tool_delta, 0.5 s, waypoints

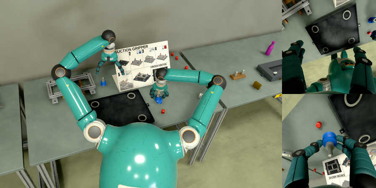R 178 1105 1055, 4 98 18, -99 1 16, 31, tips 0 -24 145, 12 25 147, -12 24 146. L -126 918 1061, 0 100 0, 100 0 -6, 126, tips 0 75 145, 12 -74 147, -12 -74 147. Base. Camera 1242, 4 72 70, 100 -6 0

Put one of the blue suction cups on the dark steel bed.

R591575512500501500485t500511497i500492498m500493498 L500500500500500500500
